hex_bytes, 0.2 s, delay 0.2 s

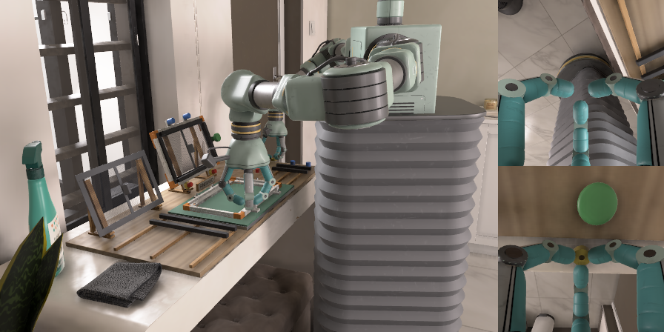R 83 488 1742, -5 99 -12, -59 7 81, 16, tips 0 -16 133, 15 9 133, -12 7 132. L -12 360 925, 0 100 0, -89 0 45, 19, tips 0 18 133, 15 -9 133, -15 -9 132. Base. Camera 504, -1 28 96, 100 3 0

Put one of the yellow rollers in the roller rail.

8137EA7BC800800800FED8008147F07F27F37F380C7F87FA800800800800800800DCA800800800800800800800800800800800800
